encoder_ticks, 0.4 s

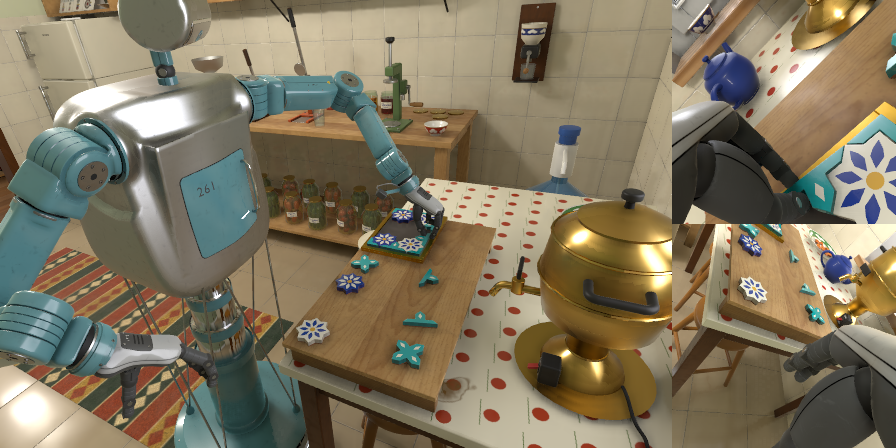R joints -16 43 34 126 82 -91 -45, 307 -369 196, 0 0 -100, 57 82 0, 96, tips 15 -12 123, 21 106 124, 4 106 125. L joints 86 65 -117 101 31 -34 74, 505 363 100, 4 2 -100, -100 2 -4, 0, tips 15 -36 124, 16 -56 125, 7 -45 63. Torso joints 339. Base. Camera 750 -607 694, -42 77 -48, 89 45 -8
1871,2533,2437,3478,2981,1014,1541,96,15,-12,123,21,106,124,4,106,125,3030,2791,721,3198,2396,1659,2887,0,15,-36,124,16,-56,125,7,-45,63,339,0,0,2048

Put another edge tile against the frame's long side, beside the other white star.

1871,2533,2436,3478,2981,1014,1541,96,15,-12,123,21,106,124,4,106,125,3030,2791,721,3198,2397,1658,2886,3,15,-33,124,16,-58,126,7,-45,62,339,0,0,2048
